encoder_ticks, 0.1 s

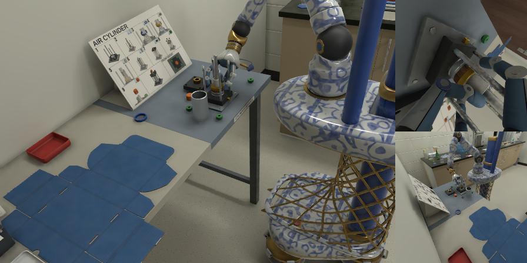R joints 40 42 34 121 42 44 -138, 434 122 874, -3 78 -62, -1 62 78, 60, tips 0 28 102, 38 21 146, -37 21 147. Torso joints 506. Base. Camera -215 1106 1580, 49 -62 -61, -82 -56 -10
2500,2528,2436,3422,2523,2549,478,60,0,28,102,38,21,146,-37,21,147,506,0,0,2048

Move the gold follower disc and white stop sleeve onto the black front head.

2499,2526,2437,3423,2524,2548,479,53,0,29,102,30,17,146,-28,16,147,506,0,0,2048
